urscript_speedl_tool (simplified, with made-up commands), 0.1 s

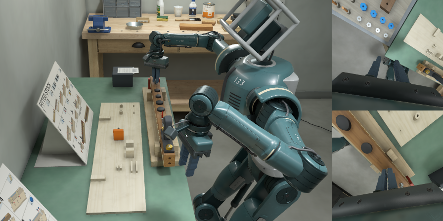R -27 747 1739, 0 100 -1, -94 0 35, 5. L 75 620 855, -14 99 5, -38 -10 92, 36. Base. Camera 1733, 1 47 88, 100 -3 0

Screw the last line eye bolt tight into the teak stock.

right: speedl(in_tool([0.001, -0.005, 0.000, 0.01, 0.00, 1.87]), a=5)
right: rq_move(244)
left: speedl(in_tool([0.000, 0.000, 0.000, 0.00, 0.00, 0.00]), a=5)
left: rq_move(172)
set_base([0.000, 0.000, 0.00])
